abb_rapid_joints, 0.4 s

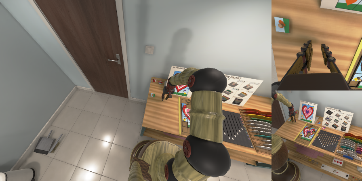R joints -11 23 35 87 -1 36 -6, 596 104 57, -1 -1 -100, 29 -96 1, 27. Torso joints 257. Base. Camera 45 219 905, 52 20 -83, 36 -93 0
MoveAbsJ [-10.5,22.7,34.7,86.7,-0.6,36.2,-6.1], vmax, fine, tool0;
g_MoveTo 26.7;
Set_torso [257.4];
Set_base [0.0,0.0,0.0];

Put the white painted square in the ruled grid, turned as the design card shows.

MoveAbsJ [-19.0,28.9,32.0,79.3,0.2,39.7,-7.0], vmax, fine, tool0;
Set_base [0.0,0.1,0.0];
